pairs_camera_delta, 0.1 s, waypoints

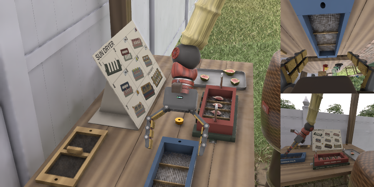R 93 162 949, -15 97 -19, 96 10 -25, 132. Camera 672, -2 -88 -47

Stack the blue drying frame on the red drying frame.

position x=-8 y=+50 z=+6 rotation rx=+0.3 ry=-0.3 rz=-0.1
